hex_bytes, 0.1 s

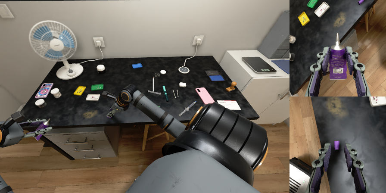R -195 607 425, -56 82 12, 20 0 98, 30. L -443 502 276, 25 73 63, 70 31 -64, 34. Camera 1415, 0 74 67, 100 0 0

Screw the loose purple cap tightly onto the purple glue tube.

7E47FC857800800800B84800800800800800800B8D
